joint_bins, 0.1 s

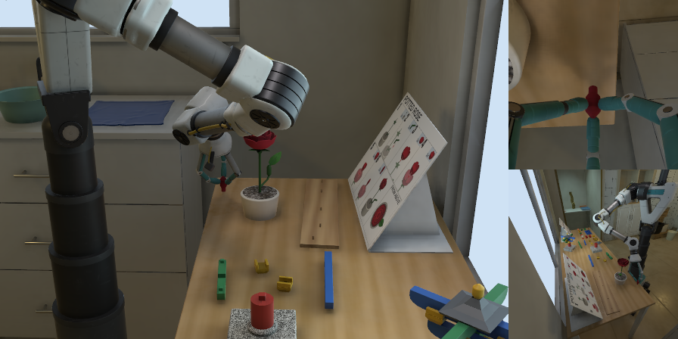R joints 60 21 -118 112 15 -49 2, 397 168 62, 27 48 -83, -55 79 28, 14, tips 0 -14 199, 12 7 199, -12 7 198. Torso joints 476. Base. Camera -98 -1296 699, 35 86 -37, 93 -37 -1

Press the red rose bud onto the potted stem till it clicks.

135 135 129 144 131 121 128 0 128 128 128 128 128 128 128 128 128 128 128 128 128
